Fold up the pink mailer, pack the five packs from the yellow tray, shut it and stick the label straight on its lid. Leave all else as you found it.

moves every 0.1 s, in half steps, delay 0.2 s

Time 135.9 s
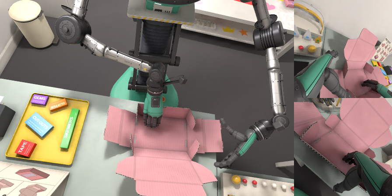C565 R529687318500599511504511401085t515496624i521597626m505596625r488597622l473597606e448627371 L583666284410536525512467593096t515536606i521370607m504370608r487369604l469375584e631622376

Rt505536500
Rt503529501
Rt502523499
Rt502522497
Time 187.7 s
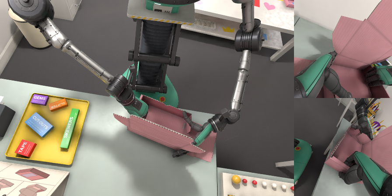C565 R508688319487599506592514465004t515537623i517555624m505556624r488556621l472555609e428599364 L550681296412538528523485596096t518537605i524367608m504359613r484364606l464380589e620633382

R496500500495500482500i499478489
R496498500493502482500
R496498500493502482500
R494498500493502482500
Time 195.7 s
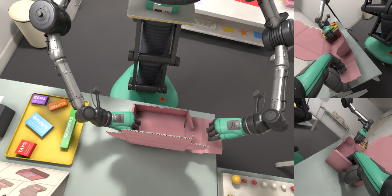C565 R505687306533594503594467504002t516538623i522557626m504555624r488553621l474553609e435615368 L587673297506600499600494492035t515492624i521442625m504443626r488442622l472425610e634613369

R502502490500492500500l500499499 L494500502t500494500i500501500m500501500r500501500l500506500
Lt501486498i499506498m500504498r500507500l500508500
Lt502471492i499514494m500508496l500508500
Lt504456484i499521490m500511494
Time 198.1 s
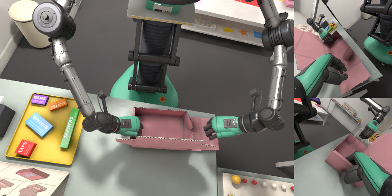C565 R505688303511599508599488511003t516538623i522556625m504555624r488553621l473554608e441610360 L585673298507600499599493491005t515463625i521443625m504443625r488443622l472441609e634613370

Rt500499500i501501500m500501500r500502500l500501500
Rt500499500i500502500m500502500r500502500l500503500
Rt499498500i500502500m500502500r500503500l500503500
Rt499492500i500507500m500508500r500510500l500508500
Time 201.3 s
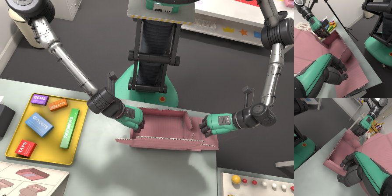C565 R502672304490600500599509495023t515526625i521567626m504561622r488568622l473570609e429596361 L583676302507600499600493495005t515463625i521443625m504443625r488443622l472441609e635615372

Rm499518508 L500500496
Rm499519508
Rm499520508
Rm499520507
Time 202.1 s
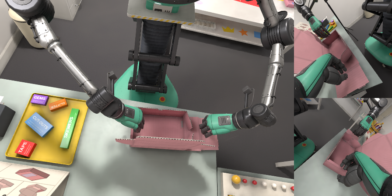C565 R502672304491600500599509495024t515526625i521567626m504563624r488568622l473570609e429596361 L582676301507600499600493495005t515463625i521443625m504443625r488443622l472441609e634615372

R496484500t500488500i500512500m498536504r500512500l500511500 L496506496
R516476493502502498500t500485500i500515500m499535501r500513500l500515500 L492506498
R539472484500506494500m501502497r500511500 L492506500
R565486481500508492500m502489498e535502474 L492506502
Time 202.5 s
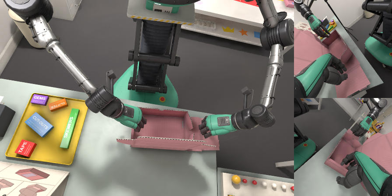C565 R502670304490599501599510495052t515518625i521576626m502594629r488576622l473578609e428595361 L582677301507600499600493495005t515463625i521443625m504443625r488443622l472441609e634615372

R579500474499510488500m501486499e547510470 L494508502
R577522474499510488500t500499500m500492499 L494508500
R561544481500508490500 L494508500
R537564488 L492508500
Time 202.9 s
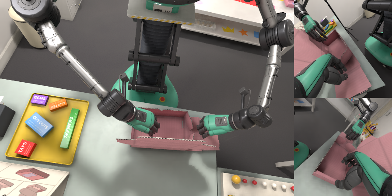C565 R515668300497600501599503489060t515510625i521584626m504587626r488585622l473587609e435595357 L580678301507600499600493495005t515463625i521443625m504443625r488443622l472441609e633616372

R516578497 L492508500
R504574502 L492506500
R502560502 L494504500
R502546500 L494506502
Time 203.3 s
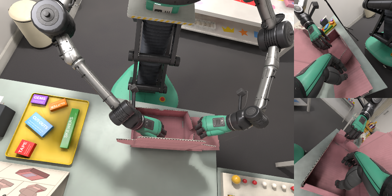C565 R522682298500600501599500487060t515509625i521584626m504585625r488585622l473587609e444603355 L579680301507600499600493495005t515463625i521443625m504443625r488443622l472441609e632617372

R500536500e514512501 L496506502
R498522500
Rm500501500
hold
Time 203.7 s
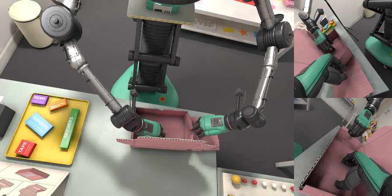C565 R523689297501600501599500487060t515508625i521583626m504584625r488585622l473587609e448608355 L578681302507600499600493495005t515463625i521443625m504443625r488443622l472441609e632617371

Ri500501500 L498502496
L496502496
Rt499502500i500502500m500501501 L480506495
L462510496
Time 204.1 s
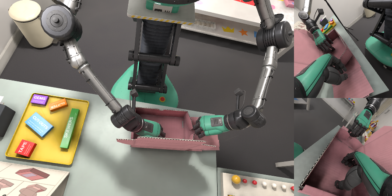C565 R523689297500600501599500487060t515508624i521583625m504584625r488585622l473587609e448608355 L578681302507600499600493495005t515463625i521443625m504443625r488443622l472441609e632617371

L444510497
L436508501
Rt499503500m500502501 L432508503
L434506501
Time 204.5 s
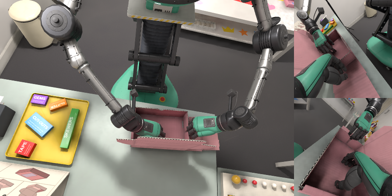C565 R523689297501600500599500487060t515508624i521584625m504584625r488585622l473587609e448608355 L569683301507600499600493496005t515463625i521443625m504444625r488443622l472441609e628619369

Ri499502500 L438504499
L444504497
Ri499502500 L457502488l500499501
L471502483
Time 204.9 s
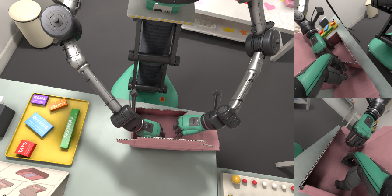C565 R523689297501600500599500487060t515509624i521584625m504584625r488585622l473587609e448608355 L556683302507600499600493495005t515463625i521443625m504443625r488443622l472441609e622622367

L488502501
Rt498503500i500502500 L497498524
L501484530
L501466516
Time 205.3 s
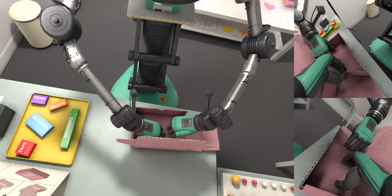C565 R523689297501600500599500487061t516509624i521585625m504584625r488585622l473587609e448608355 L551684302507600499600493495005t515463625i521443625m504443625r488443622l473440610e618623364

L500444498
L497428488t500500499
Rt498504500i500501500m500502502 L497428484
L497442486
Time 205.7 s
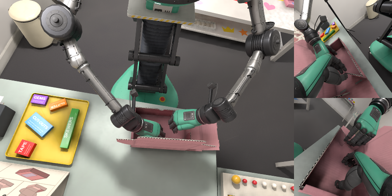C565 R523689297500600500599500486061t515509624i521585625m504584625r488585622l473587609e448608355 L551675305507600499600493495005t515463625i521443625m504443625r488443622l472440610e622622366

L500468490
L500488494
Ri500499500
hold
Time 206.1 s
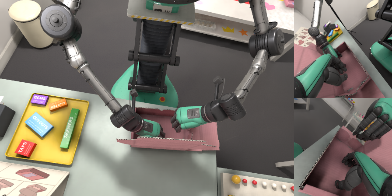C565 R523689297501600500599499486061t515509624i521585625m504584625r488585622l473587609e448608355 L551665303507600499600493495005t515463624i521443625m504443625r488443622l472440610e623619363

Rm499502501
hold
Rt497505500
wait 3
Le490514506
Rm500503502 Le479530513
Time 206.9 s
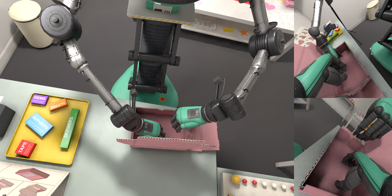C565 R523689297501600500599499487061t515509624i521585625m504584625r488585622l473587609e448608355 L551665303507600499600493495005t515463624i521443625m504443625r488443622l472440610e622619363

Le471538515
Ri501499500 L506502498500500498500t500504500i500496500m500496500r500496500l500497500e471536517
L526496497t500509500i500491500m500490500r500490500l500493500e485524519
Rt497505500 L550492500500496500500t500514500i500486500m500486500r500488500l499486500e513508523
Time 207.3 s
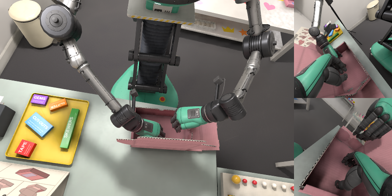C565 R523689297501600500599499486061t515509624i521585625m504584625r488585622l473587609e447608355 L551665303506600499600494495006t515464624i521443625m504443625r488443622l472440610e619623365

Rt497505500 L577496510500488504500t500517500i500483500m500484500r500485500l500486500
R498520502i499500500 L591506523498478510500t500518500i500482500m500483500r500484500l500485500
L594516535497470514500t500518500i500482500m500482500r500486500l501484500
L588522542497464516500t500518500i500483500m500482500r500483500l501484498
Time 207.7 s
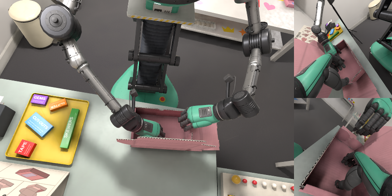C565 R523688297501600500599499486060t515509624i522584625m504584625r488585622l473587609e447608355 L562664304505600499600495501038t515480624i521426625m504427625r488427622l472425610e621626371

L584524544497462518500t500518500i500483500m500482500r500482499l500486496
L582524544497462518500t500518499i500487500m500482500r500482499l500487495
Rt497506500 L582528546497464518500t500518496i500483496m500483497r500480497l499485492
L581532550497464518500t500517493i500483492m500483493r500480494l499482489e514490617
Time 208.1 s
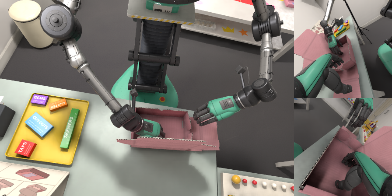C565 R523688297501600500599499486060t515509624i521584625m504584625r488585622l473587609e447608355 L580667313493600496596508526084t515502624i521403626m504403625r488405622l473406607e636625392

Rm499504501 L575544562495466518500t502517491i500485491m500483491r500486493l499482487
L570558573493468518500t500517489i500483488m500484489r500483488l498484486
L564566581491470516500t499514489i500484488m500485489l498489489
L558566579491472514500t499509492m500491492r500490493
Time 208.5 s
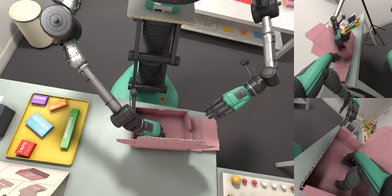C565 R523688297501600500599499486060t515509624i521584625m504584625r488585622l473587609e447608355 L595674324482598488585522548096t516524616i521384618m504381618r487383615l472386595e639622416

Rt498506500 L545554566493478512500t500504495r500494495l499496495
L530540545494484508500l499496496
L515524521
L504510506l499497496
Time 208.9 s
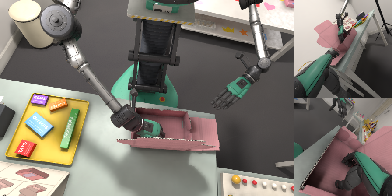C565 R523689298500600500599500486060t515509624i521584625m504584625r488585622l473587609e448608355 L606685339475594478572533560096t515536606i521370607m504370608r487370606l471379588e629624438

Rm500504501
hold
Ri501501500 L500504496500498502500
L502522492494496506500
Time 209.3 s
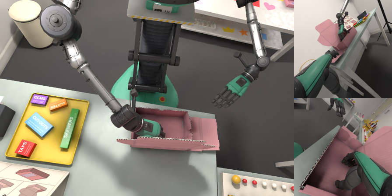C565 R523689297500600500599500486060t515509624i521584625m504584625r488585622l473587609e448608355 L607687341475594477571534562096t515536606i521370607m504370608r487369604l469375583e626624442

L503542490491494512500
Rm500503502 L505560486485492517500
L503566482483492517500
L493554470487494515500
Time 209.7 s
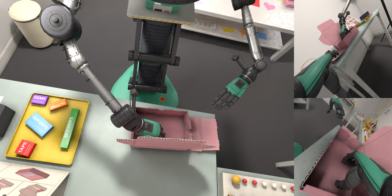C565 R523689297500600500599500486060t515510625i521584625m504585625r488585622l473587609e448608355 L608692340470591472567541562096t515536606i521370607m504370608r487369604l469375583e623627441

L484536459490496508500
Rt498505499i499500500 L480518451496498504500
L476510453
L478498459500500500500
